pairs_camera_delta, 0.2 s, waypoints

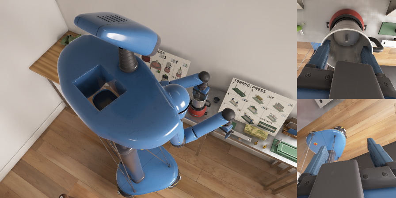R 465 209 1465, 6 53 85, 67 61 -43, 94. L 362 -17 1602, 6 53 84, 80 47 -36, 74. Base. Camera 1549, -6 -53 -85

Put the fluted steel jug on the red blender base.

R: position x=-1 y=+0 z=+0 | L: position x=+0 y=-3 z=-4 rotation rx=+0.0 ry=-0.5 rz=+0.3 grip=-10 | base forward=+1 left=+0 turn_left=+0.0
